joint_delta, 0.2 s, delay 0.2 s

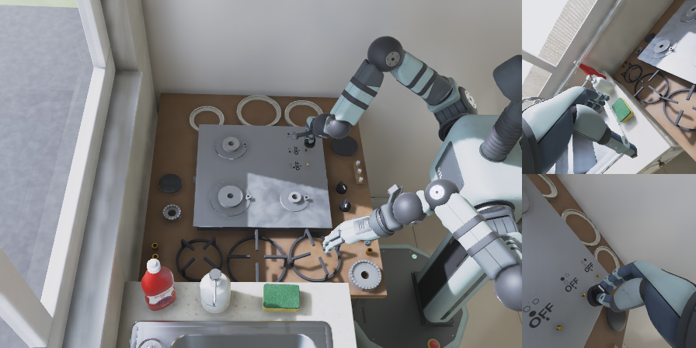R joints 130 8 27 109 67 -20 75, 453 -278 115, -1 1 -100, 0 -100 -1, 7, tips 11 30 104, 19 49 105, 5 50 105, -8 36 47. L joints 156 47 61 126 73 -12 -15, 434 209 321, 0 0 -100, -100 0 0, 81, tips 13 10 103, 18 -89 104, 3 -89 105, -11 -90 102. Torso joints 709. Base. Camera 730 793 1429, -7 -58 -81, -100 3 6

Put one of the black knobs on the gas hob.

R461473491478504522523493t502516494i499491497m499491496r500500500 L500500500500500500500500 B500500500
